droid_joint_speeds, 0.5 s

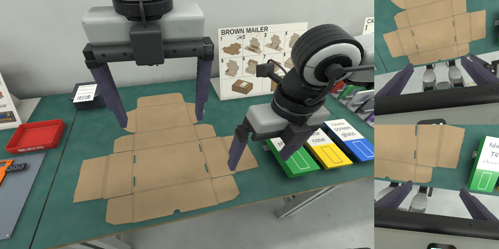R joints 109 58 -101 131 -80 87 -111, 335 -212 153, 0 0 -100, 6 -100 0, 128. L joints 117 15 -87 96 -63 97 -97, 373 7 296, 0 0 -100, 0 -100 0, 128. Torso joints 346. Base. Camera 148 -11 514, 67 -9 -74, -13 -99 0

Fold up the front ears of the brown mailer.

[-0.18, -0.01, -0.10, 0.02, -0.25, -0.13, 0.04, 0.31, -0.15, 0.51, -0.07, 0.64, -0.15, -0.13, 0.12, 0.31, 0.000, 0.000, 0.000, 0.000]
